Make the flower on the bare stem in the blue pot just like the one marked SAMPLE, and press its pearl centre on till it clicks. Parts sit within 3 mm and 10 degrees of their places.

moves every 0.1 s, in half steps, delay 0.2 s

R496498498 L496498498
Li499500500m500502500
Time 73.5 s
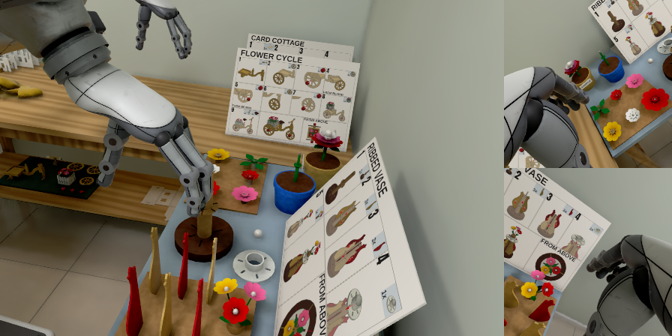C531 R481569345500600500597500476103t509490633i525612635m507613635r489613631e417527273 L453568491500600500403500524104t509510633i525388635m506387635r489387631e365571528

Li497500500m499521498r499511501
Li494500500m499547484r499545493
Li493500500m500557458r500563468
Lm501539455r501551444
Lm501516469r502522452
Lr501504475
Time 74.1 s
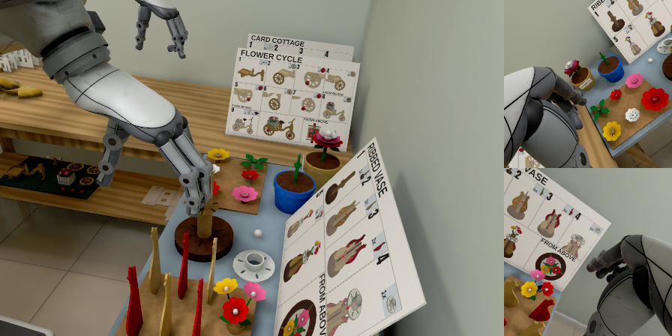C531 R481569345500600500597500476103t509490633i525612635m507613635r489613631e417527273 L453568491500600500403500524081t509510633i519388634m505438615r487435621e365571528

Lm500501493r500500492
Lt500498501i499501500
L509502498t501494501i500504501
L527510500t502491500i500506500
L549528499499500498500t502490500i500507499
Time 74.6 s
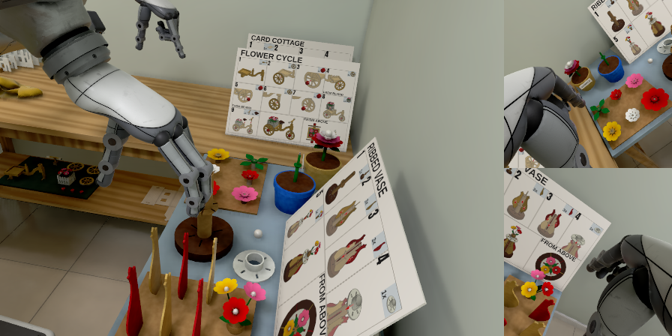C531 R481569345500600500597500476103t509490633i525612635m507613635r489613631e417527273 L453568491500600500403500524072t509510633i516390635m506453581r489457572e365571528

L563546498t501494499i500507499
L570562497497502500500t501495499i500507499
L573568498t501493499i500509496
L576572498498500497500t502491496i500510493
L576574498498500497500t503490492i500510490
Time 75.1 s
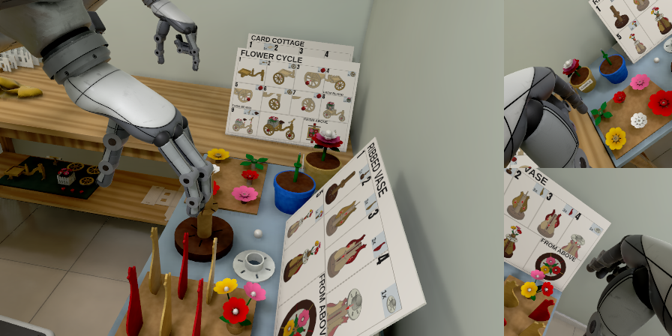C531 R481569345500600500597500476103t509490633i525612635m507613635r489613631e417527273 L466577491499600499403499525053t511497634i516403635m506453581r489457571e370568527

L576574498496500495500t502490490i500509492
L576572498t502491493i500509496
L576572498498500497500t502491496i501509499
L576572498498502497500t501493499i500505500
L574572499496502495500t501495500i501505500
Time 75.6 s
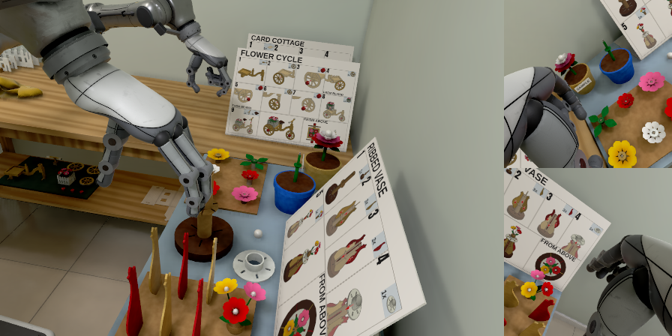C531 R481569345500600500597500476103t509490633i525612635m507613635r489613631e417527273 L486597491499600496403500525028t514481623i517420624m506453581r489457571e380564526

L574574499496500495500t501496500
R497498500 L576574498t501495500
L576574495498500497500t499501499i500505499m500500499
L571574495t500496498i501509497m500500497r500500497
L561578495498502497500t500499500i500501500m500499500r501500500
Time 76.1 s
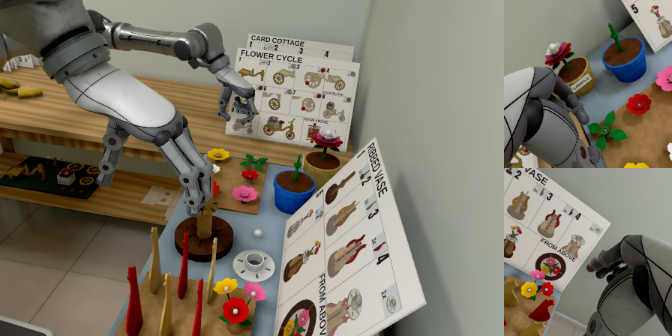C531 R481569345500600500597500476103t509490633i525612635m507613635r489613631e417527273 L506616491499600494403501526016t516472622i518427624m506453581r489457571e396571520

L542572496t500498501i499497501
L523560498r500500502
L509538498m500500501
L500518497
hold
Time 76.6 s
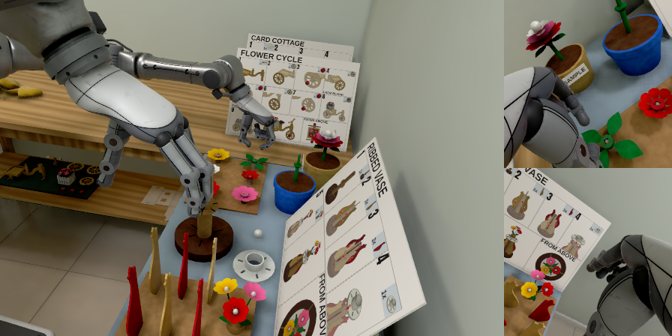C531 R481569345500600500597500476103t509490633i525612635m507613635r489613631e417527273 L520634491499600492404502527013t516471622i518429624m506453580r490457571e408586511

hold
hold
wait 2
L496494498
hold
L496494498
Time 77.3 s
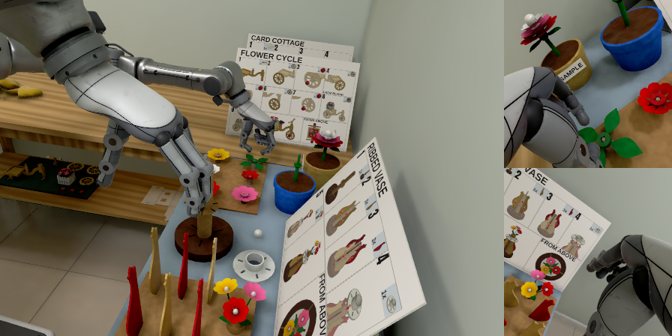C531 R481569345500600500597500476103t509490633i525612635m507613635r489613631e417527273 L520637491500600492404502527013t516470622i518429624m507453580r489457572e408588510

hold
hold
L495508494
L494520489
L494526489
L497524492
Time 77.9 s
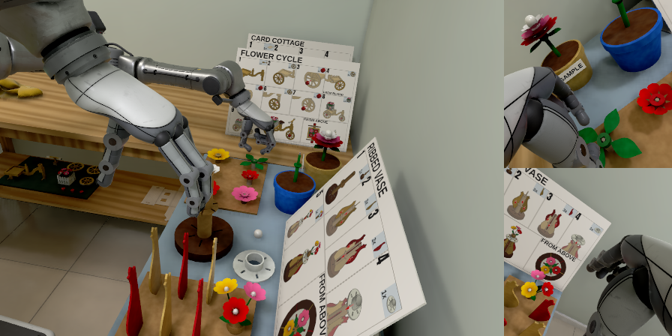C531 R481569345500600500597500476103t509490633i525612635m507613635r489613631e417527273 L520637490500600492404502527013t516470622i518429624m507453580r489457572e408588511

L496520495
L498516497
hold
hold
hold
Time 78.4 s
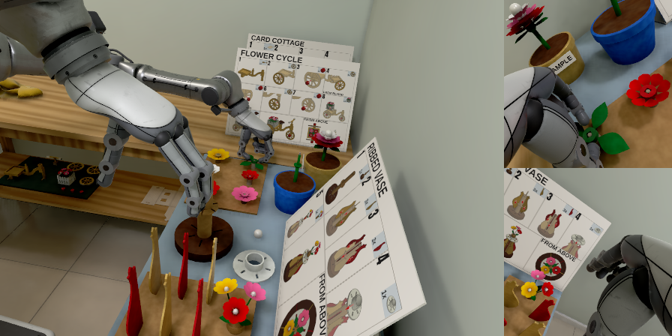C531 R481569345500600500597500476103t509490633i525612635m507613635r489613631e417527273 L520644489500600492404502527013t516470622i518429624m507453580r489457572e408591509

Lt501496500i501504500
L497498500t501495500i501505500
Lt501495500i501505500
Lt501495500i500505500
Lt500499500i500501500
Lt500497499i500503498m500500499r500500499
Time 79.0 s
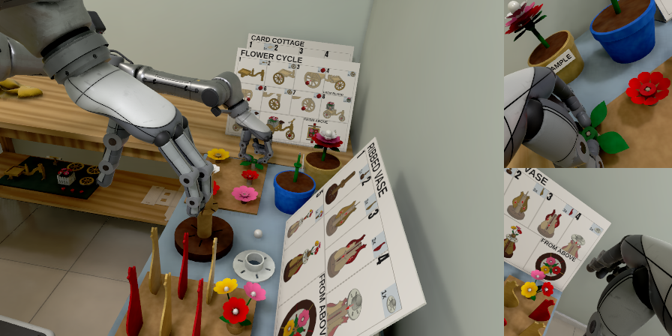C531 R481569345500600500597500476103t509490633i525612635m507613635r489613631e417527273 L520644489500600492404502527007t517466622i519433624m507453580r489457572e408591509

Lt501495498i501505497m500500496r500500497
Lt500495498
Lt500495498m500500497r500500497
Lt500495499m500500497r500500497
L496494498t500495499m500500497r500500497
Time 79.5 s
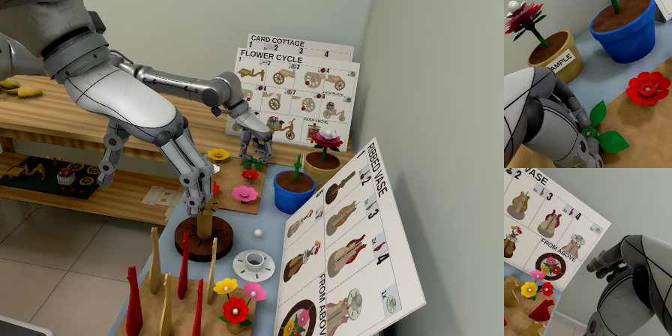C531 R481569345500600500597500476103t509490633i525612635m507613635r489613631e417527273 L520644489500600492404502527005t517465622i519434623m507453577r489457569e408591509

L496490498t500495499i500505499m500500497r500500497
L499478498t500495499m500500497r500499497
L499466498499498498500
L503446490t500495499i501505498m500499497r500499498
L512428476500496500500
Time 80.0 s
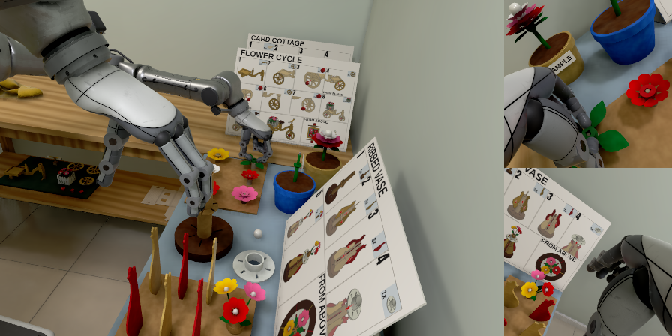C531 R481569345500600500597500476103t509490633i525612635m507613635r489613631e417527273 L520643489500600492404502527005t517464622i518434624m507453572r489456564e408591510

L526416458500494500500t500495498r500499499
L537416443501492502500
L543418431501492502500
L545418427500492500500
L545422427500492500500
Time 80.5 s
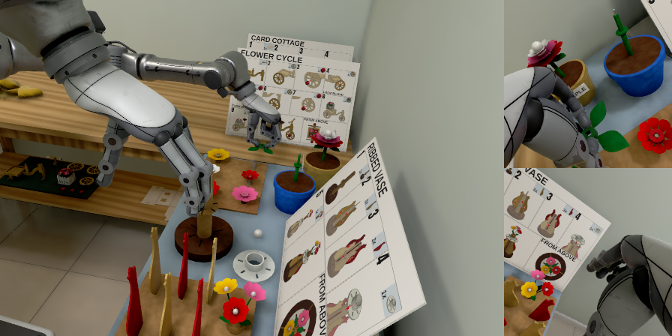C531 R481569345500600500597500476103t509490633i525612635m507613635r489613631e417527273 L525626482501600492403503523005t517464622i518434624m507452570r489455562e414585508

L545422429500492500500
L539432436502494499500
L532446449502494499500
L521472464
L510502480499498498500
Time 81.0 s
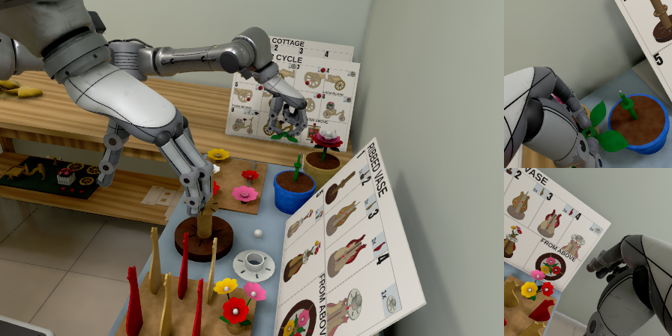C531 R481569345500600500597500476103t509490633i525612635m507613635r489613631e417527273 L537607464501600492401502516005t517464622i518434624m507452569r489455562e429580496

L503518490499498498500
Lt500496499
Lt500496499
L496498498t500495499
Lt500495499
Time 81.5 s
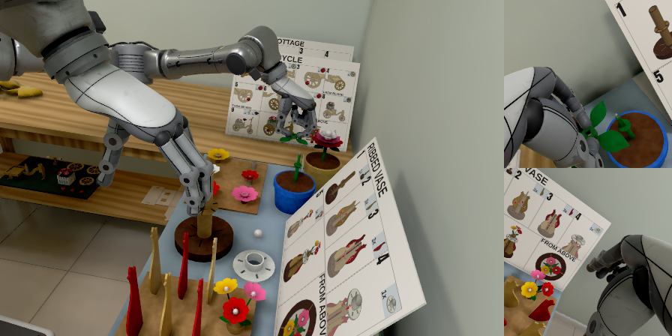C531 R481569345500600500597500476103t509490633i525612635m507613635r489613631e417527273 L541606459501600492401502514005t517464622i518434624m507452569r489455562e433580492

Lt500495499
L498498497t500495498
L502498486500502500500t500495498
L509500471500504500500t500495498
L512504459501506502500t500496499
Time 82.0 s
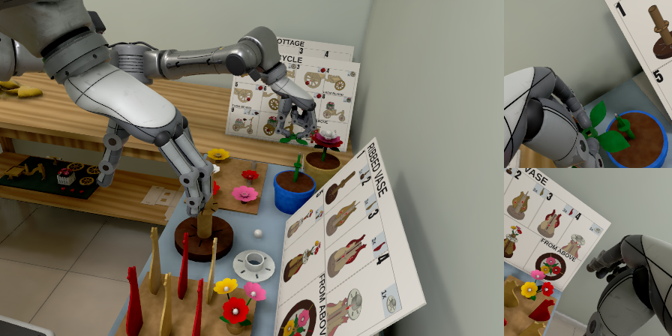C531 R481569345500600500597500476103t509490633i525612635m507613635r489613631e417527273 L541606459501600492401502514005t517464623i518434624m507452569r489455562e433581492

L514508455501506502500t499496499
L510508463500504500500t499495499
L506506475t499495499
L500506487t499495498
L499506496t499495498
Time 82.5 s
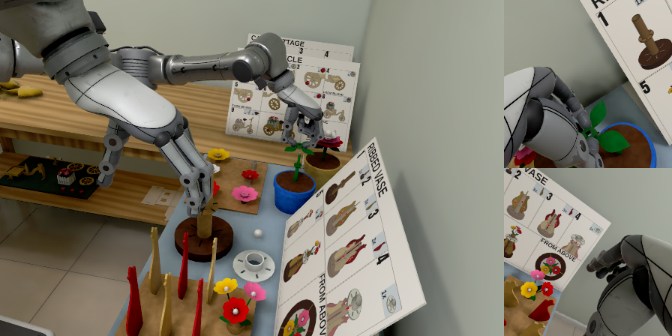C531 R481569345500600500597500476103t509490633i525612635m507613635r489613631e417527273 L544608450500600492402501518005t517464623i518434624m507452569r489455562e438581486

L497508500t499495498
L497508500500502500500t499495499
L496510498t499495499
L497510500t499495499
L497510500t499495498
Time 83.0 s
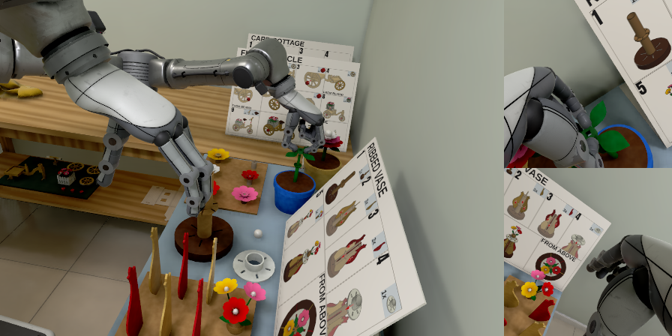C531 R481569345500600500597500476103t509490633i525612635m507613635r489613631e417527273 L544611449500600492402501518005t517464622i518434624m507452569r489455562e438583485

L497510500t499495498
Lt499495498
Lt499495498
Lt499495499
Lt499495499
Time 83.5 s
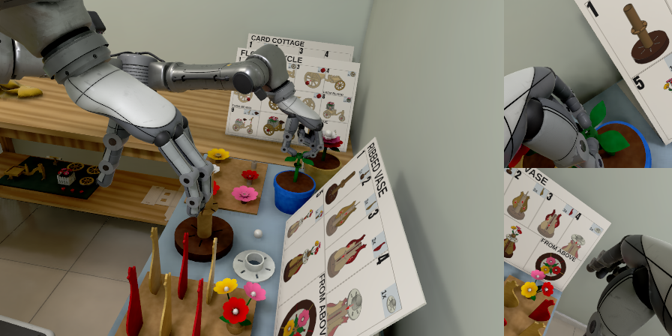C531 R481569345500600500597500476103t509490633i525612635m507613635r489613631e417527273 L544614449500600492402501519005t517464622i518434624m507452569r489455562e438584485

L497498500t499495499
L497506500t499495498
L496512498t499495498i501505498
L496518498t499495498
L497518500t499495498
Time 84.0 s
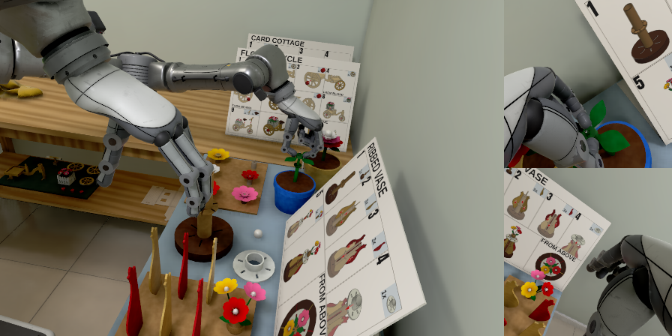C531 R481569345500600500597500476103t509490633i525612635m507613635r489613631e417527273 L544614449500600492402501519005t517464623i518434624m507452569r489455562e437585485

L499516498t499495499
L498510497t499495499
L496504498t499495499
Lt499495498
Lt499495498
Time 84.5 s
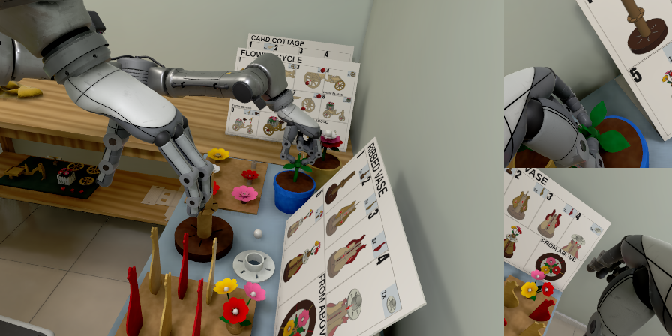C531 R481569345500600500597500476103t509490633i525612635m507613635r489613631e417527273 L544619449500600492402501519005t517464623i519434624m507452569r489455562e437587485

Lt499495498
Lt499497499i500504499
Lt500499500i500501500
L497496500t500501500i500499500
hold
Lt500501500i500499500
Lt500501500i500499500
Lt500503500i500497500
Lt499506500i499496500m500501503r500501503
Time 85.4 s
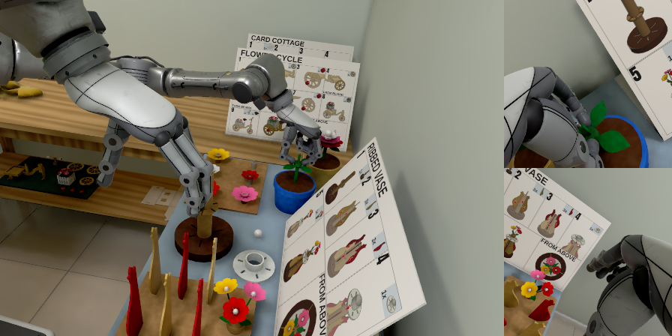C531 R481569345500600500597500476103t509490633i525612635m507613635r489613631e417527273 L544619449500600492402501519007t517466622i518433624m507452569r489455562e437587485

Lt499504500m500501506r500501505
Lm500501508r500501506
Lm500500506r500501505
L498496497m500500504r500501504
L498490497
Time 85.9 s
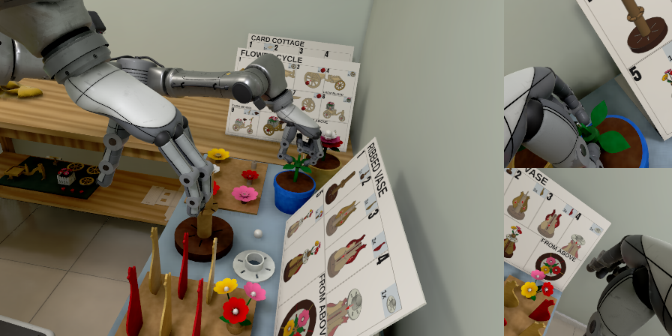C531 R481569345500600500597500476103t509490633i525612635m507613635r489613631e417527273 L544619449500600492402501519014t516471622i518428624m507453576r489456567e437587485

L497472500
L497452500m500500501
L496438498
L489440498
L473462500e493482518
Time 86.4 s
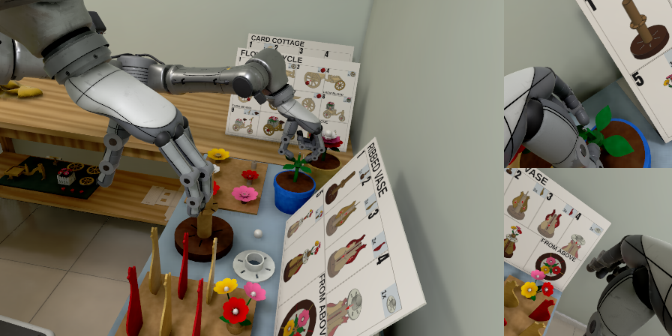C531 R481569345500600500597500476103t509490633i525612635m507613635r489613631e417527273 L545615449500600492402502519014t516471622i517428624m507453579r489457571e437585485

L454492502500502500500
L430518503500504500500
L412528503500504500500
L400536502500504500500
L394540504498504501500
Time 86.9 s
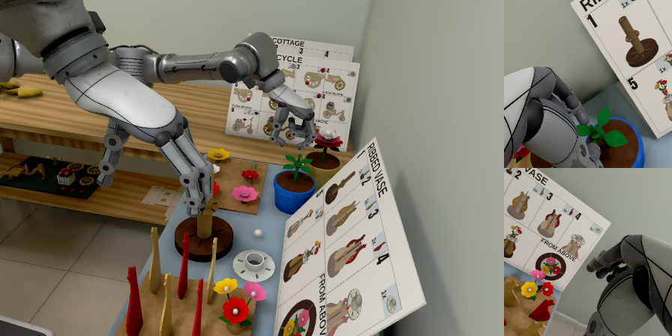C531 R481569345500600500597500476103t509490633i525612635m507613635r489613631e417527273 L536609449500600492402502520014t516471622i517428624m507453580r489457571e432583492

L391542504498506501500
L392542503498506501500
L394542504
L394542504500504503500
L401550504500506503500
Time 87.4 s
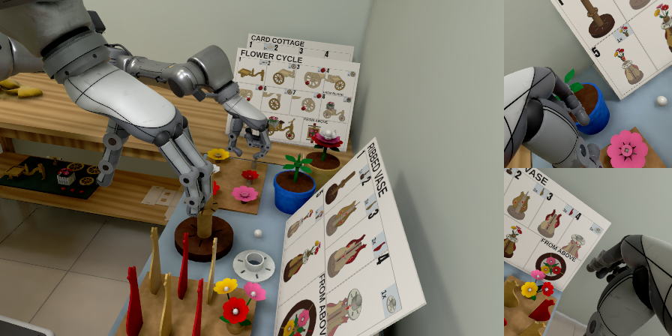C531 R481569345500600500597500476103t509490633i525612635m507613635r489613631e417527273 L510619450501600492403503524014t516471622i517428624m507453580r489457571e412587508

L412556503
L440558503500504500500
L466550501
L484532499
hold
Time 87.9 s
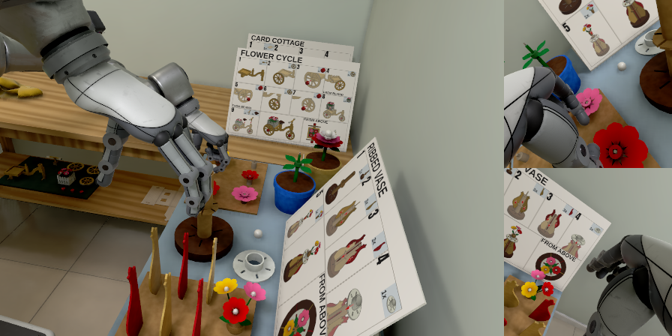C531 R480569345500600500597500476103t509490633i525612635m507613635r489613631e417527273 L488632451501600492404503527014t516471622i517428624m507453580r489457571e393590517

hold
hold
L497506492t501496500i501504500
L495518486t501497499i501504498
L495524486t501491497i502510496m500500498r500499498
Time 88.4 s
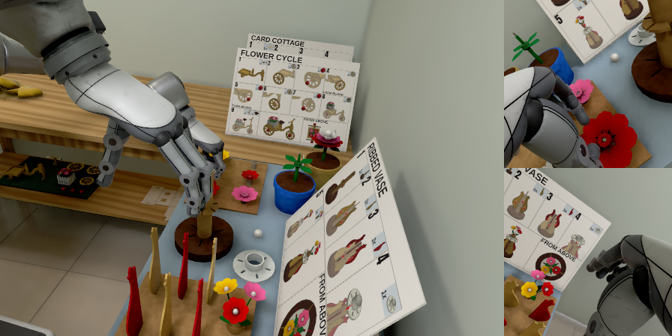C531 R481569345500600500597500476103t509490633i525612635m507613635r489613631e417527273 L486636451501600492404503527014t516471622i518428624m507453580r489457571e391592517

L497524492t500498500i500501500m500499500r500500501
L498522497t500496500i500503500m500499500r500500499
L497516500500500500500t499502502i499497502m500500502r500500501
L497508500t500502501m500500501
hold
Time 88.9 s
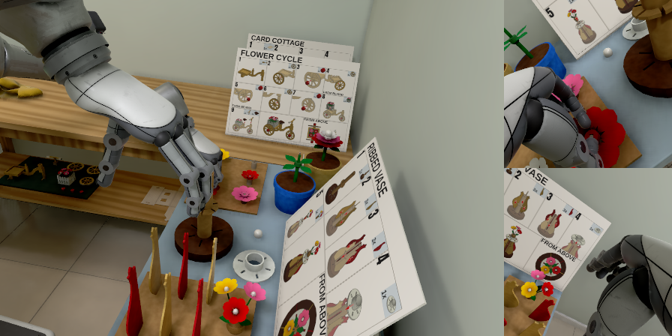C531 R481569345500600500597500476103t509490633i525612635m507613635r489613631e417527273 L486642449501600492404503527004t517464622i519434623m507453579r489457570e391597515

hold
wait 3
Lt500496500i500504500
Lt501495500i501505500
Lt501495500i501505500
Lt500498499i500502499
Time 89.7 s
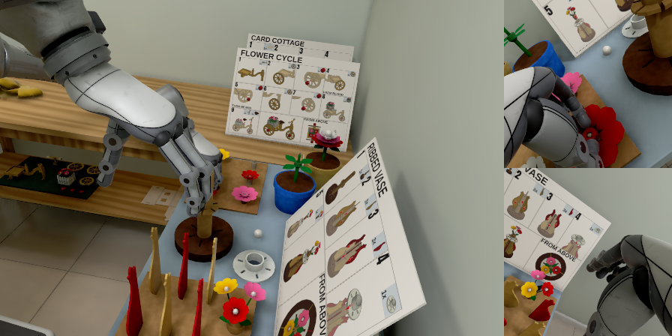C531 R481569345500600500597500476103t509490633i525612635m507613635r489613631e417527273 L486643449500600492404503527006t517466622i518433624m507453580r489456571e391598515

L497496500t500496498i500505497m500500498r500500499
L497492500t501495498m500500496r500500497
L499480498t501494498i501505498
L499466498500498500500t501495499m500500497r500500497
L509448498500494500500t500496499i500503499m500500497r500500497
